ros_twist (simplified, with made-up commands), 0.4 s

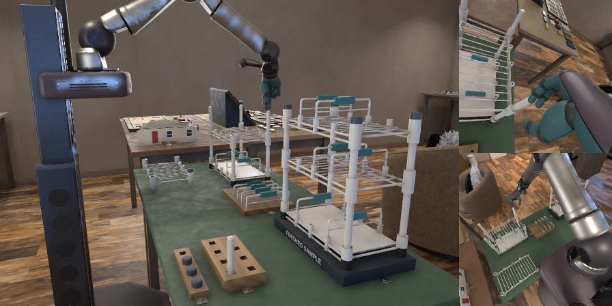R 687 33 335, 2 1 -100, 46 89 2, 26, tips 15 26 124, 24 67 126, 6 68 125, -10 41 63, -21 39 56. Base. Camera 83 -1282 481, 31 92 -23, 95 -32 -1

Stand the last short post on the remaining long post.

twist: {linear: {x: -0.123, y: -0.196, z: -0.056}, angular: {x: 0.01, y: 0.01, z: -0.36}}
gripper: {position: 0.026}
thumb: {thumb_x: 0.000, thumb_y: 0.000, thumb_z: 0.000}
index: {index_x: 0.000, index_y: 0.000, index_z: 0.000}
middle: {middle_x: 0.000, middle_y: 0.000, middle_z: 0.000}
ring: {ring_x: 0.000, ring_y: -0.003, ring_z: 0.003}
little: {little_x: -0.001, little_y: 0.000, little_z: 0.009}
cmd_vel: {linear: {x: 0.000, y: 0.000}, angular: {z: 0.000}}
